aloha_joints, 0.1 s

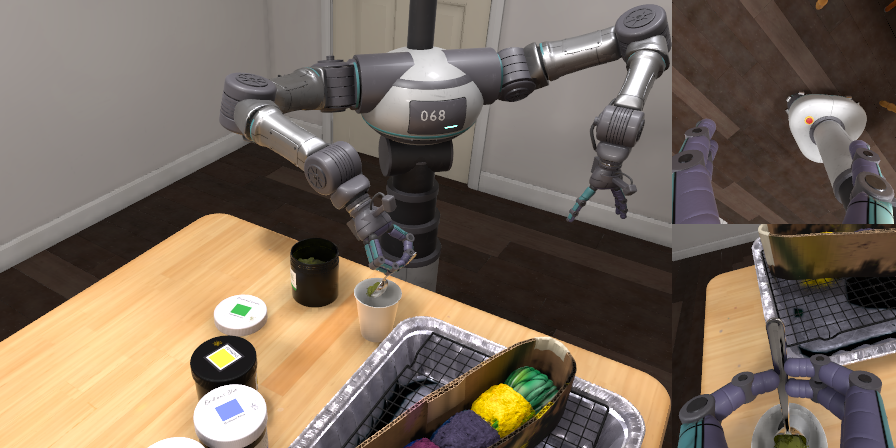R joints 106 50 68 88 106 32 -92, 484 -165 155, 60 48 -65, 59 -81 -5, 3, tips 0 -8 84, 8 6 85, -8 5 85. L joints 140 54 25 118 107 61 -46, 293 254 82, 0 0 -100, 0 -100 0, 83, tips 0 50 96, 8 -49 97, -8 -49 97. Torso joints 223. Camera 1142 -382 660, -83 15 -53, 18 98 0
[2.447, 0.946, 0.443, 2.061, 1.861, 1.064, -0.808, 1.00, 0.000, 0.050, 0.096, 0.008, -0.049, 0.097, -0.008, -0.049, 0.097, 1.856, 0.875, 1.193, 1.538, 1.843, 0.558, -1.608, 0.03, 0.000, -0.008, 0.084, 0.008, 0.006, 0.085, -0.008, 0.005, 0.085, 0.223]

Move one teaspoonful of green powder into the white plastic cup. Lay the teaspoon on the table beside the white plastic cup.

[2.447, 0.946, 0.443, 2.061, 1.861, 1.064, -0.808, 1.00, 0.000, 0.050, 0.096, 0.008, -0.049, 0.097, -0.008, -0.049, 0.097, 1.842, 0.981, 1.176, 1.666, 1.747, 0.383, -1.566, 0.00, 0.000, -0.004, 0.081, 0.008, 0.002, 0.082, -0.008, 0.002, 0.083, 0.223]
